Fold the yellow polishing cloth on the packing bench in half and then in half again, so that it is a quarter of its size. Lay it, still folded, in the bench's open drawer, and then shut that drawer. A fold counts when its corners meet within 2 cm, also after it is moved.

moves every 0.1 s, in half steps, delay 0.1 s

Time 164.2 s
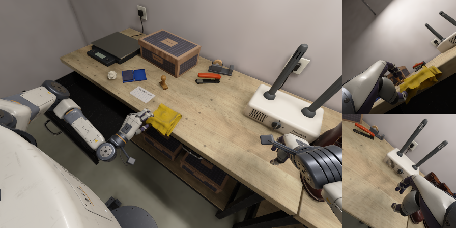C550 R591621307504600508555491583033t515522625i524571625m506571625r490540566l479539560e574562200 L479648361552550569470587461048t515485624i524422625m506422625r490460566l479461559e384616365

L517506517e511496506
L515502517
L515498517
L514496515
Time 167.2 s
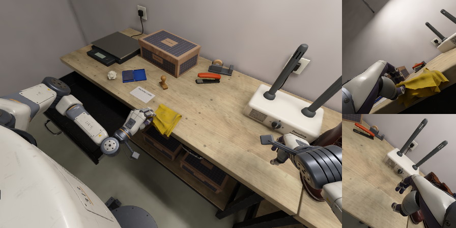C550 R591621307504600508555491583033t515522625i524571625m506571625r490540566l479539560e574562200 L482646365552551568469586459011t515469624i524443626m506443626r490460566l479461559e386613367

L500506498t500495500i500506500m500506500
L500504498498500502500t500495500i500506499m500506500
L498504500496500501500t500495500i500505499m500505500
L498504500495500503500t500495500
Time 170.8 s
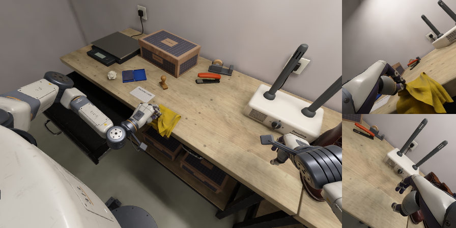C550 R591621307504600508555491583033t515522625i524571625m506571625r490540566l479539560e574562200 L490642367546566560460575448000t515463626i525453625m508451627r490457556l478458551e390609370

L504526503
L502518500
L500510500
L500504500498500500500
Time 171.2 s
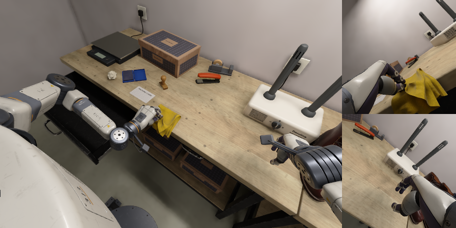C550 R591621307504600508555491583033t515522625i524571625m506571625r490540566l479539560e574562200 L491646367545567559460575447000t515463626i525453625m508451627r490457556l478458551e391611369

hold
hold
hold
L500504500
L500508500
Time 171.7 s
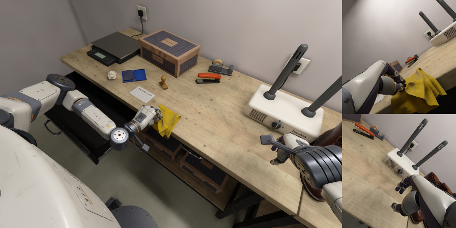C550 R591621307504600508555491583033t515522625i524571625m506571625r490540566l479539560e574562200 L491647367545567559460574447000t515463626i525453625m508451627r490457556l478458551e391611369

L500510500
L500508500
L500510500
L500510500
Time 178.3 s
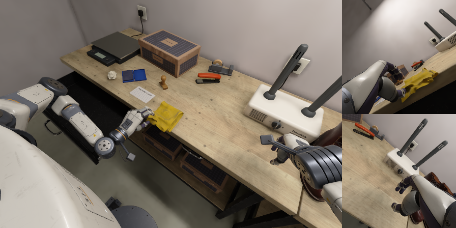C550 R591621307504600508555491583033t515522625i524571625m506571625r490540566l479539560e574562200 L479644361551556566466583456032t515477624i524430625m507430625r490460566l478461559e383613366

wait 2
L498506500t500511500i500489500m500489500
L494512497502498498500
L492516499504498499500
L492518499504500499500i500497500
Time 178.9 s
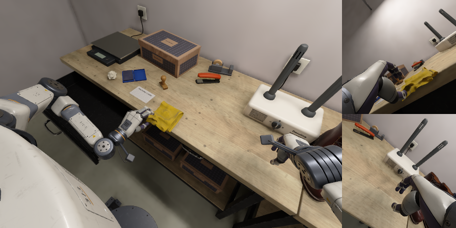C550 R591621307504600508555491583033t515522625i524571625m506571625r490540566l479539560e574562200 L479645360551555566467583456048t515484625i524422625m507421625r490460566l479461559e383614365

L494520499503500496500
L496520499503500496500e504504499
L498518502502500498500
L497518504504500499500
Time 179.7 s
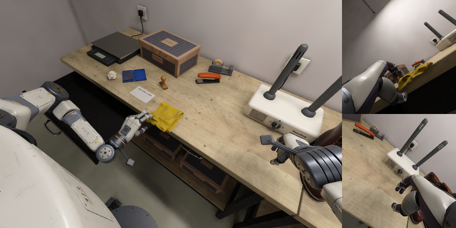C550 R591621307504600508555491583033t515522625i524571625m506571625r490540566l479539560e574562200 L477652361552550569469586460054t515488624i524419625m507419625r490460566l479461559e383617364

L502500500
hold
hold
L507498507
L514496515
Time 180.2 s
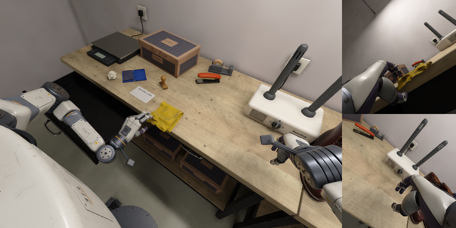C550 R591621307504600508555491583033t515522625i524571625m506571625r490540566l479539560e574562200 L477652361552550569469586460054t515488624i524419625m507419625r490460566l479461559e383617364

L519494520
L521494520
L519494520
L517490519500500498500
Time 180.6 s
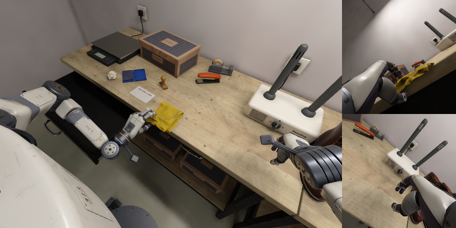C550 R591621307504600508555491583033t515522625i524571625m506571625r490540566l479539560e574562200 L481651365552550569469586460054t515488624i524419625m507419625r490460566l479461559e385616364

L512484514e506488509
L507478507e504484511
L502474502
L500476500
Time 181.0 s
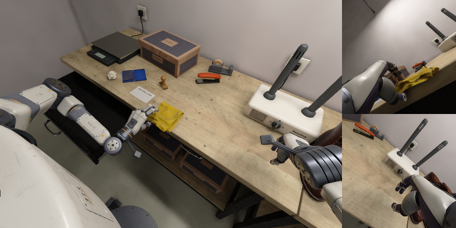C550 R591621307504600508555491583033t515522625i524571625m506571625r490540566l479539560e574562200 L484648367553550569470587460054t515488624i524419625m507419625r490460566l479461559e386614366

L500486500
L500494500
hold
hold
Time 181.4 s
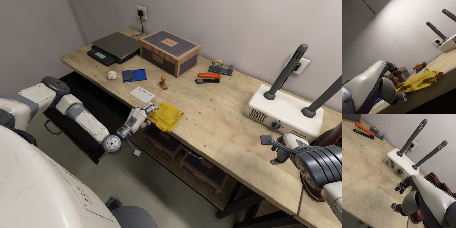C550 R591621307504600508555491583033t515522625i524571625m506571625r490540566l479539560e574562200 L484645367552550569470587460054t515488624i524419625m507419625r490460566l479461559e385613367

hold
Lt500494500i500505500m500505500
L498502500500502500500
L498504500t500495500i500505500m500505500
L498504498t500496500i500505500m500505500
L498504498t500496500i500505500m500505500
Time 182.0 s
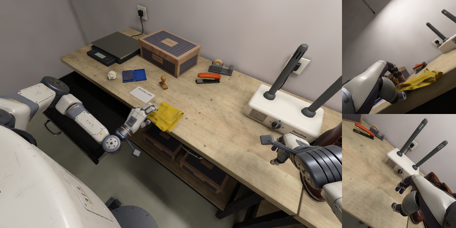C550 R591621307504600508555491583033t515522625i524571625m506571625r490540566l479539560e574562200 L483645367553550569470587461044t515482624i524424625m507424625r490460566l479461559e385613367

L498504498t500496500i500505500m500505500
L498506498t500496500i500505500m500505500
L498506498t500496500i500505500m500505500
L498504498t500496500i500505500m500505500
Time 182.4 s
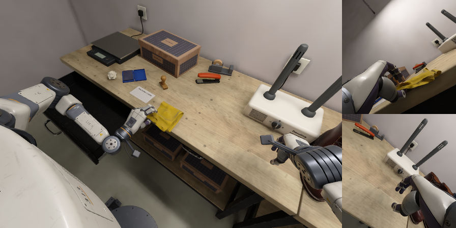C550 R591621307504600508555491583033t515522625i524571625m506571625r490540566l479539560e574562200 L483646367553550569470587461033t515478624i524430625m506430625r490460566l479461559e385613366

L498504498t500495500i500505500m500505500
L498504498t500495500i500505500m500505500
L498504498t500495500i500505500m500505500
L498504498t500495500i500505500m500505500
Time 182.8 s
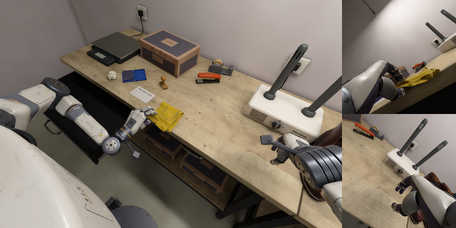C550 R591621307504600508555491583033t515522625i524571625m506571625r490540566l479539560e574562200 L483647366553550569470587461021t515472625i524437625m506437625r490460566l479461559e385614366

L498504498t500495500i500505500m500505500
L498504498t500495500i500505500m500506500
L498504498t500495500i500505500m500506500
L498504498t500495500i500506500m500506500
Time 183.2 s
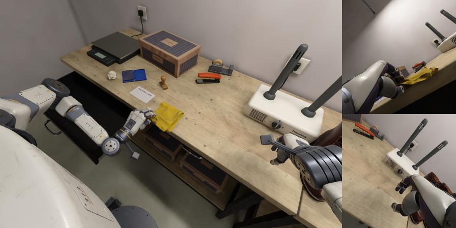C550 R591621307504600508555491583033t515522625i524571625m506571625r490540566l479539560e574562200 L482648366553550569470587461008t515466625i524443626m506443626r490460566l479461559e385614366

L498504498t500494500i500506500m500506500
L498504498t499494499i500506499m500506499
L498504498t499492499i500506498
Lt500493498i499504499
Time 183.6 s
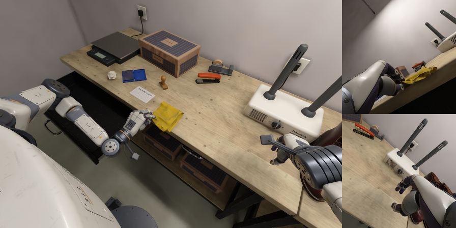C550 R591621307504600508555491583033t515522625i524571625m506571625r490540566l479539560e574562200 L482649365553550569470587461000t515464626i524448626m507449627r490460566l479461559e385615365

Lt501489496i498505498m499506497r500500499l500500499
Lt501485495i497507498m499507496r500500497l501500497
hold
Lr500500497l501499497
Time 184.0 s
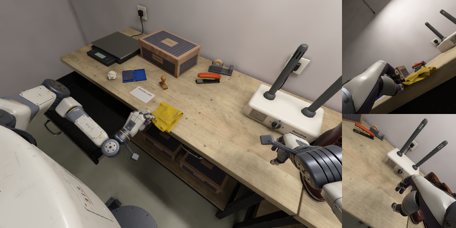C550 R591621307504600508555491583033t515522625i524571625m506571625r490540566l479539560e574562200 L482649365553550569470587461000t515463625i524450626m507450626r490460564l479461557e385615365

Lr500500497
Lr500500497l500500498
L500492500500500502500r500500497l500500498
L502480502498500502500l500500498
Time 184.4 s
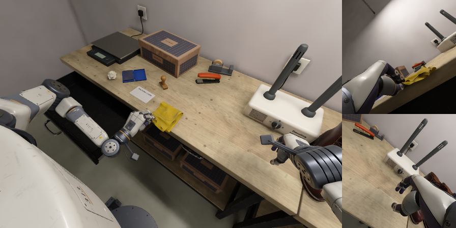C550 R591621307504600508555491583033t515522625i524571625m506571625r490540566l479539560e574562200 L482649365553550569470587461000t515463625i524450626m507450626r490460560l479460554e385615365

L505468505495500503500r500499497l500499498
L509460508491500506500l500499498e498474514
L510456512488500508500e501466516
L514458513488500508500r500499499l500499499
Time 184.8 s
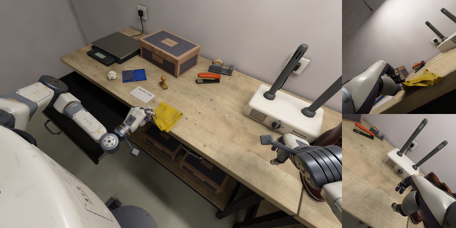C550 R591621307504600508555491583033t515522625i524571625m506571625r490540566l479539560e574562200 L483642366551555566467584456000t515463625i524450626m507450626r490459557l478459552e384611367

L516460515490500510500
L515462517490498510500r499499499
L515464517490500508500r499499499
L516470515491500506500r500498499
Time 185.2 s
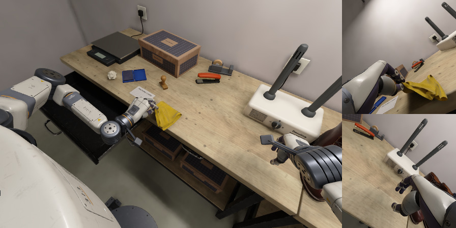C550 R591621307504600508555491583033t515522625i524571625m506571625r490540566l479539560e574562200 L486634369547563562461577450000t515463625i524450626m507450626r490458556l478458551e384605370

L512478510493500505500
L507490505r500499500
hold
hold
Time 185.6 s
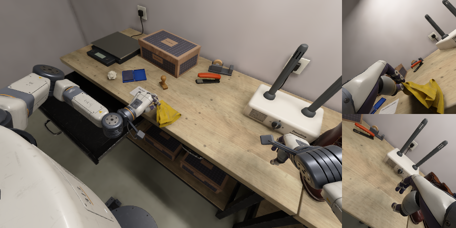C550 R591621307504600508555491583033t515522625i524571625m506571625r490540566l479539560e574562200 L488631371545567559459574447000t515463625i524450626m507450626r490457556l478458551e385602371

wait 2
L491512494503500496500
L484524489507500493500
L480534488510500492500e492520490
L480536488512500492500e496520489
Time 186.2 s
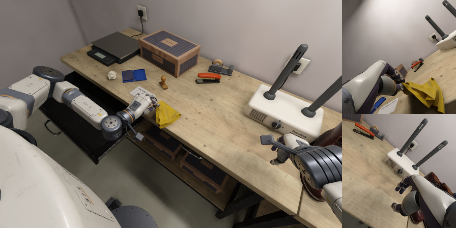C550 R591621307504600508555491583033t515522625i524571625m506571625r490540566l479539560e574562200 L486633370546565561461576449000t515463625i524450626m507450626r490457556l478458551e384604370

L480538486512500492500
L482540487510500492500
L484542487510500492500
L486540489510500492500
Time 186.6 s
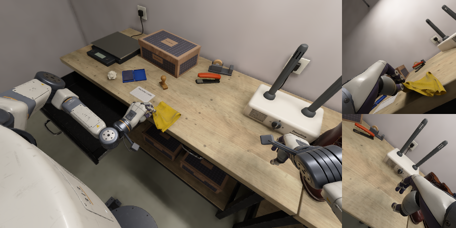C550 R591621307504600508555491583033t515522625i524571625m506571625r490540566l479539560e574562200 L483640368550557565466582455000t515463625i524450626m507450626r490457556l478458551e382609368

L489538492509500494500
L493532495
L494520497502500498500e507508497
hold
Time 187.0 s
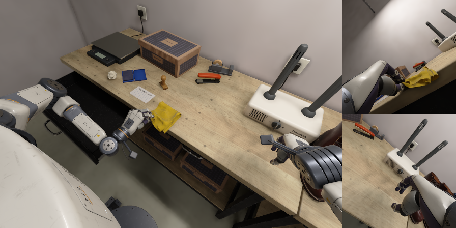C550 R591621307504600508555491583033t515522625i524571625m506571625r490540566l479539560e574562200 L480648366553550569469586460000t515463625i524450626m507450626r490457556l478458551e382614365

hold
hold
L502498500t501488496i499504498m499505497r500501500
L502496502t501498498i500495500m499495499r500500503l500500502
L502496502t500509499i500486501m499484500r500503506l501502504
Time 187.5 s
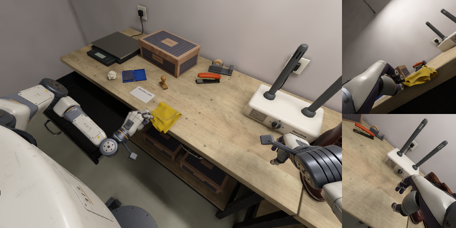C550 R591621307504600508555491583033t515522625i524571625m506571625r490540566l479539560e574562200 L480649366553550569470587460000t515463625i524450626m507449626r490457556l478458551e383614365

L502496502t500514500i500482501m499484500r500502509l501503507
L502496502t500513500i499485500m500487500
L498496502i499493499r500500504l500501504
L496494499
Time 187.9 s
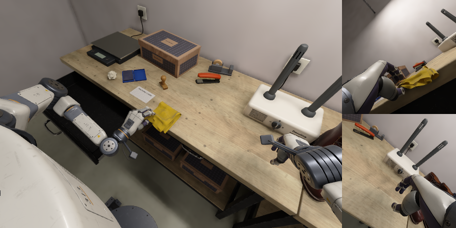C550 R591621307504600508555491583033t515522625i524571625m506571625r490540566l479539560e574562200 L480648366553550569470587460027t515474625i524432626m506433626r490459565l479461558e383613366

L494494499
L492494499
L492494499
L492494499
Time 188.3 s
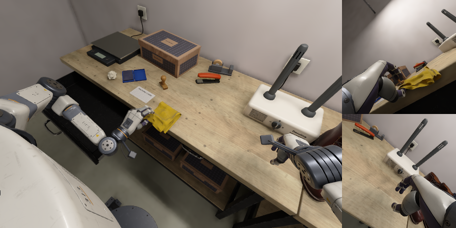C550 R591621307504600508555491583033t515522625i524571625m506571625r490540566l479539560e574562200 L479647366553550569470587460031t515476624i523430626m507430626r490459566l479461559e382613366

hold
hold
hold
L498492500
L496484501
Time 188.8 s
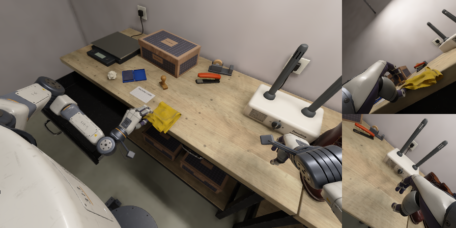C550 R591621307504600508555491583033t515522625i524571625m506571625r490540566l479539560e574562200 L478646366553550569470587460031t515476624i523430626m507430626r490459566l479461559e381612366

L495480503
L497480504
L501480504
L503482505500498500500
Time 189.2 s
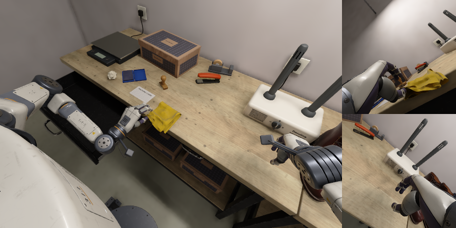C550 R591621307504600508555491583033t515522625i524571625m506571625r490540566l479539560e574562200 L477642366553550569470587460031t515476624i523430626m507430626r490459566l479461559e379610366

hold
hold
L500500500
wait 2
L500510498
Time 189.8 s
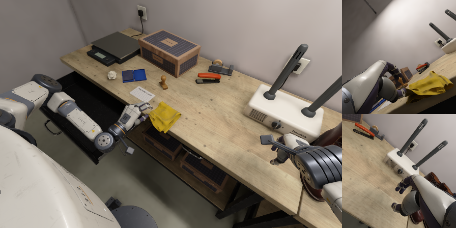C550 R591621307504600508555491583033t515522625i524571625m506571625r490540566l479539560e574562200 L478640367552550569470587460031t515476624i523430626m507430626r490459566l479461559e379610366

L501520496e510504502
L505526497500502502500
L508524501
L511516508
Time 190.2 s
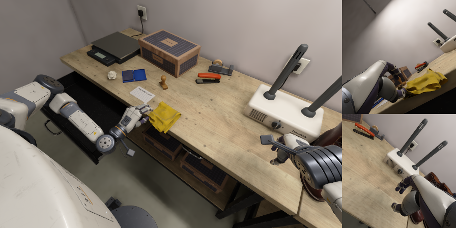C550 R591621307504600508555491583033t515522625i524571625m506571625r490540566l479539560e574562200 L478644367552550569469586460031t515476624i523430626m507430626r490459566l479461559e380610366

L514506513
L510502510
hold
hold
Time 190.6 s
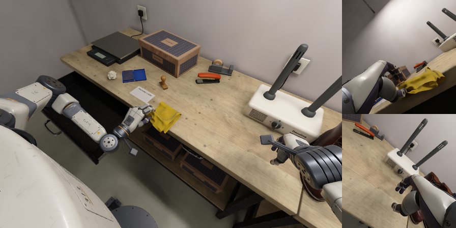C550 R591621307504600508555491583033t515522625i524571625m506571625r490540566l479539560e574562200 L481646368552551569469586460031t515476624i523430626m507430626r490459566l479461559e382611366

hold
L502498502493500505500
L503498505484500509500
L505496507477500516500
L505498507474500520500
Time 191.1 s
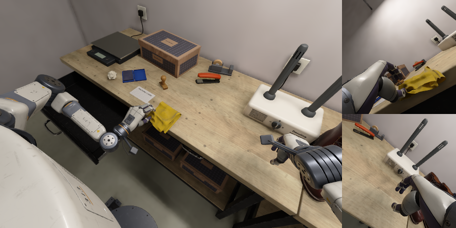C550 R591621307504600508555491583033t515522625i524571625m506571625r490540566l479539560e574562200 L481646369551556566466583456031t515476624i523430626m507430626r490459566l479461559e381610367

L505498507474500520500
L505498507476500520500e502470513
L505498505481500515500
L504500503486500510500
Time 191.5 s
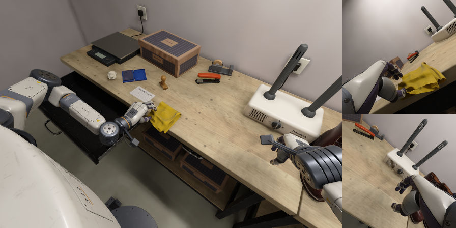C550 R591621307504600508555491583033t515522625i524571625m506571625r490540566l479539560e574562200 L481646370541573554455568442031t515476624i523430626m507430626r490459566l479461559e380605369

L500500502493500507500
hold
L500498500500500500500
hold
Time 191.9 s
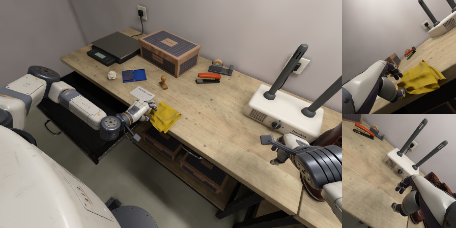C550 R591621307504600508555491583033t515522625i524571625m506571625r490540566l479539560e574562200 L482646370537579549452562438031t515476624i523430626m507430626r490459566l479461559e380602370

hold
hold
L489496484t500506500i500494500m500494500
L479488472t500508500i500492500m500492500
L483468472495500505500
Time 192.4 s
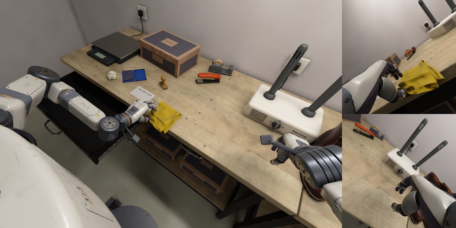C550 R591621307504600508555491583033t515522625i524571625m506571625r490540566l479539560e574562200 L480645368538579549452562437038t515480624i523427626m507427626r490459566l479461559e380603370

L495452485488500510500e504468513
L514452501479500517500
L530462514472500521500
L544480518469500523500
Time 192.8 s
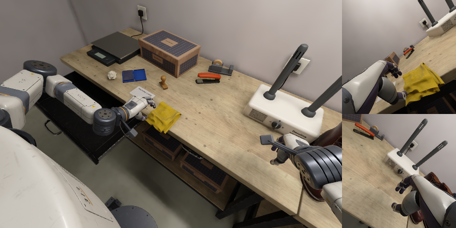C550 R591621307504600508555491583033t515522625i524571625m506571625r490540566l479539560e574562200 L480637366530587540447550431047t515484624i524422626m507422626r490459566l479461559e380598372

L549492521469500523500
L551502523469500525500
L548508525467500525500
L544516524467500523500
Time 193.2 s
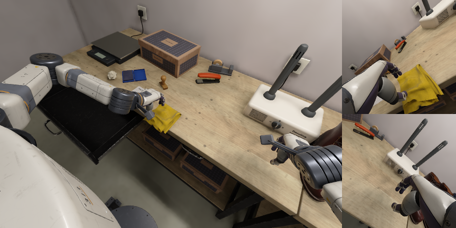C550 R591621307504600508555491583033t515522625i524571625m506571625r490540566l479539560e574562200 L490636370514597519441524423047t515484624i524422626m507422626r490459566l479461559e390591375

L540522524470500521500e552484507
L533528520481500515500
L528528515490500508500
L515520509
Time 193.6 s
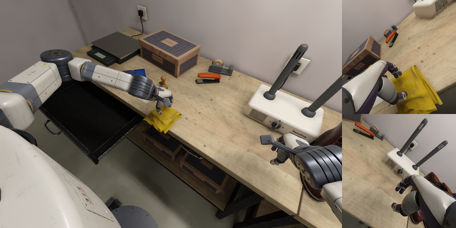C550 R591621307504600508555491583033t515522625i524571625m506571625r490540566l479539560e574562200 L497641374501600502439502421047t515484624i524422626m507422626r490459566l479461559e400589377

hold
L498502500
hold
hold
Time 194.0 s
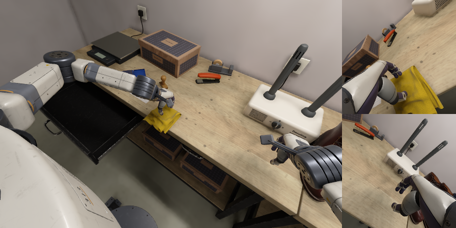C550 R591621307504600508555491583033t515522625i524571625m506571625r490540566l479539560e574562200 L499643374500600501439501421047t515484624i524422626m507422626r490459566l479461559e403590377

L492498497507500495500
L485494491514500488500
L474492485521500483500
L469490482526500480500
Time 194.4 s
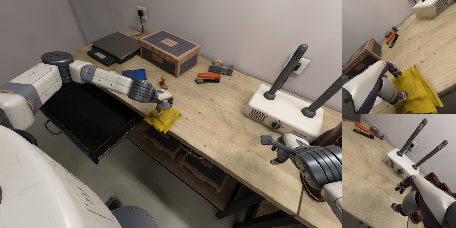C550 R591621307504600508555491583033t515522625i524571625m506571625r490540566l479539560e574562200 L497642373506600508439509421047t515484624i524422626m507422626r490459566l479461559e400591377

L465490480531500477500
L465488480531500475500
L465492480531500475500e461518489
L467494482531500477500
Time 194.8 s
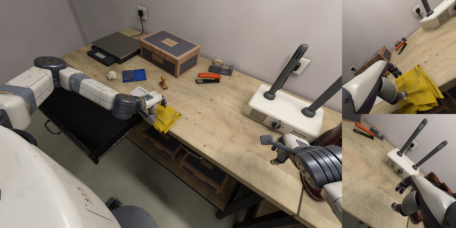C550 R591621307504600508555491583033t515522625i524571625m506571625r490540566l479539560e574562200 L490639370522593529443536426047t515484624i524422626m507422626r490459566l479461559e391595375

L467496482531500477500
L465498481531500475500
L465502480533500475500
L465508480533500477500
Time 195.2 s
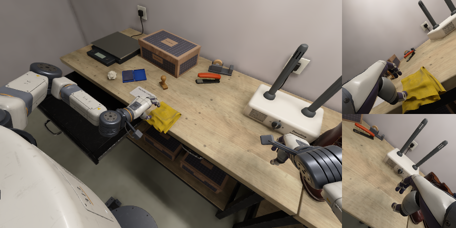C550 R591621307504600508555491583033t515522625i524571625m506571625r490540566l479539560e574562200 L483638367537579548452561437047t515484624i524422626m507422626r490459566l479461559e384600372

L467514482531500477500e481532480
L468522484531498475500e489532484
L472534487529500477500
L476544488524500482500
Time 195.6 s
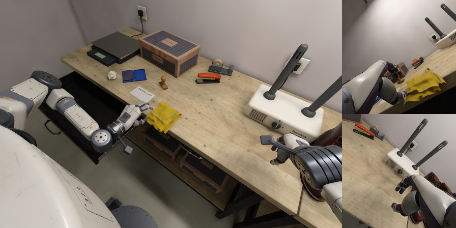C550 R591621307504600508555491583033t515522625i524571625m506571625r490540566l479539560e574562200 L477641363549559564465581452047t515484624i524422626m507422626r490459566l479461559e380607368

L483554493516500491500
L494554499
L504536509
L511514516
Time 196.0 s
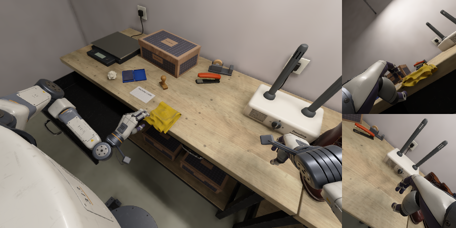C550 R591621307504600508555491583033t515522625i524571625m506571625r490540566l479539560e574562200 L474651363552550569470587460047t515484624i524422626m507422626r490459566l479461559e380614364

L515502521
L515498521e509490508
L511490518e506488509
L508484512e503488509
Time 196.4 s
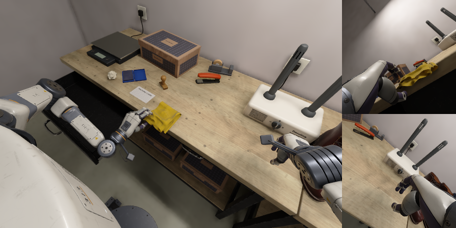C550 R591621307504600508555491583033t515522625i524571625m506571625r490540566l479539560e574562200 L477651367552550569470587460047t515484624i524422626m507422626r490459566l479461559e381614365

L503478505
L502474502
L500474500
L500474500
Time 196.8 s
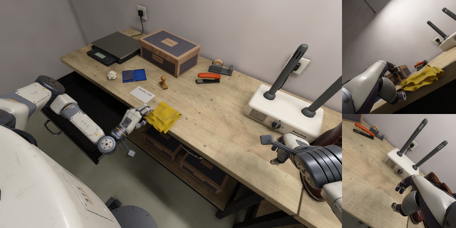C550 R591621307504600508555491583033t515522625i524571625m506571625r490540566l479539560e574562200 L478647368552550569469586460047t515484624i524422626m507422626r490459566l479461559e381611366

L500474502
L502478502500500498500
L502486500
hold
